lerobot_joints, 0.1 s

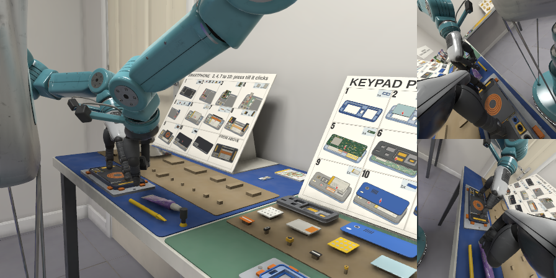R joints 87 45 -128 132 13 -42 69, 312 -100 41, 0 0 -100, 58 82 0, 0, tips 21 44 80, 17 47 124, 6 44 74. L joints 42 35 -68 112 63 -60 -27, 328 36 28, -2 -1 -100, 1 100 -1, 63, tips 15 6 124, 15 -100 125, 6 -44 74. Torso joints 335. Base. Camera 24 -680 252, 61 77 -19, 78 -62 4
{"right_j1.pos": 86.6, "right_j2.pos": 44.6, "right_j3.pos": -128.5, "right_j4.pos": 132.3, "right_j5.pos": 12.7, "right_j6.pos": -42.5, "right_j7.pos": 69.0, "right_grip.pos": 0, "right_thumb_x.pos": 20.8, "right_thumb_y.pos": 44.1, "right_thumb_z.pos": 80.4, "right_index_x.pos": 17.3, "right_index_y.pos": 47.3, "right_index_z.pos": 124.4, "right_middle_x.pos": 5.9, "right_middle_y.pos": 43.7, "right_middle_z.pos": 74.2, "left_j1.pos": 41.8, "left_j2.pos": 34.8, "left_j3.pos": -67.6, "left_j4.pos": 112.2, "left_j5.pos": 63.3, "left_j6.pos": -59.9, "left_j7.pos": -27.5, "left_grip.pos": 65, "left_thumb_x.pos": 15.2, "left_thumb_y.pos": 5.8, "left_thumb_z.pos": 124.3, "left_index_x.pos": 15.2, "left_index_y.pos": -99.6, "left_index_z.pos": 125.4, "left_middle_x.pos": 6.1, "left_middle_y.pos": -43.7, "left_middle_z.pos": 74.1, "t1.pos": 335.2, "forward.pos": 0.0, "left.pos": 0.0, "turn_left.pos": 0.0}

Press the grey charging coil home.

{"right_j1.pos": 86.5, "right_j2.pos": 44.5, "right_j3.pos": -128.5, "right_j4.pos": 132.2, "right_j5.pos": 12.6, "right_j6.pos": -42.4, "right_j7.pos": 69.0, "right_grip.pos": 0, "right_thumb_x.pos": 20.8, "right_thumb_y.pos": 44.1, "right_thumb_z.pos": 80.3, "right_index_x.pos": 17.0, "right_index_y.pos": 47.4, "right_index_z.pos": 124.6, "right_middle_x.pos": 5.7, "right_middle_y.pos": 43.5, "right_middle_z.pos": 74.3, "left_j1.pos": 43.7, "left_j2.pos": 35.4, "left_j3.pos": -68.2, "left_j4.pos": 113.8, "left_j5.pos": 64.1, "left_j6.pos": -60.4, "left_j7.pos": -25.7, "left_grip.pos": 65, "left_thumb_x.pos": 15.3, "left_thumb_y.pos": 5.0, "left_thumb_z.pos": 124.4, "left_index_x.pos": 15.3, "left_index_y.pos": -99.6, "left_index_z.pos": 125.5, "left_middle_x.pos": 6.1, "left_middle_y.pos": -43.7, "left_middle_z.pos": 74.2, "t1.pos": 335.8, "forward.pos": -0.1, "left.pos": 0.0, "turn_left.pos": 0.0}
